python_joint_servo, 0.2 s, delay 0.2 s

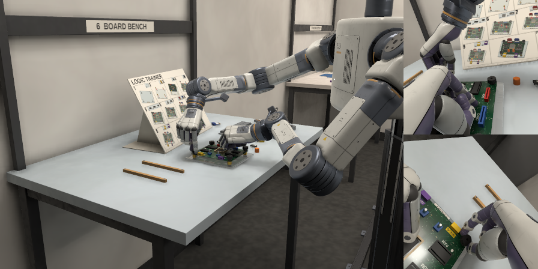R joints 55 42 -63 88 87 -61 -37, 567 -146 39, 0 0 -100, 32 95 0, 0, tips 4 38 124, 27 57 126, 7 45 69, -9 41 62, -22 39 56. L joints 38 8 -84 104 -20 -67 98, 450 -180 30, 31 -51 -80, -92 5 -39, 0, tips 21 -44 81, 17 -51 125, 6 -44 74, -10 -40 66, -22 -39 59. Torso joints 674. Base. Camera 573 1092 433, -3 -96 -27, -100 3 0
right.servo_j([0.965, 0.740, -1.091, 1.543, 1.512, -1.056, -0.646])
right.gripper.move(0.000)
right.move_thumb(0.004, 0.038, 0.124)
right.move_index(0.027, 0.057, 0.126)
right.move_middle(0.007, 0.045, 0.069)
right.move_ring(-0.009, 0.041, 0.062)
right.move_little(-0.022, 0.039, 0.056)
left.servo_j([0.661, 0.146, -1.463, 1.817, -0.358, -1.169, 1.717])
left.gripper.move(0.000)
left.move_thumb(0.021, -0.044, 0.081)
left.move_index(0.017, -0.051, 0.125)
left.move_middle(0.006, -0.044, 0.074)
left.move_ring(-0.010, -0.040, 0.066)
left.move_little(-0.022, -0.039, 0.059)
torso.move(0.674)
base.move(0.000, 0.000, 0.000)

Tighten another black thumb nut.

right.servo_j([0.965, 0.738, -1.091, 1.531, 1.520, -1.060, -0.658])
right.move_thumb(0.015, 0.043, 0.122)
right.move_index(0.019, 0.050, 0.122)
left.servo_j([0.657, 0.141, -1.468, 1.780, -0.345, -1.156, 1.719])
left.move_index(0.016, -0.055, 0.125)
torso.move(0.673)
